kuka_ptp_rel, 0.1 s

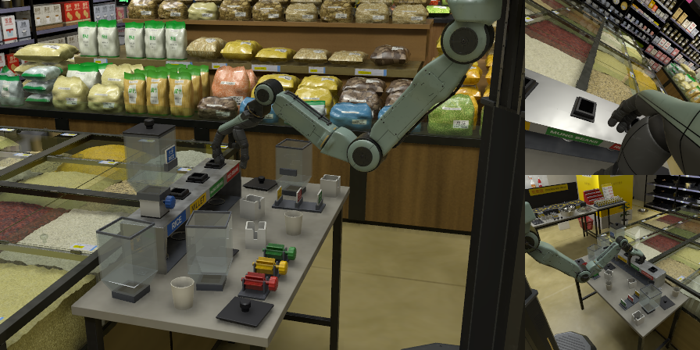R joints 42 31 91 -5 -84 11, 593 -453 913, 5 2 -100, 60 -80 2, 76, tips 19 9 149, 31 103 150, 9 104 150, -14 48 80. Torso joints 603. Base. Camera 1031 1436 1512, -26 -91 -32, -96 28 -1

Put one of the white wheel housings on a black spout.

PTP_REL {A1 1.30, A2 -2.73, A3 3.94, A4 -0.18, A5 -1.26, A6 1.63}
GRIP(75.5)
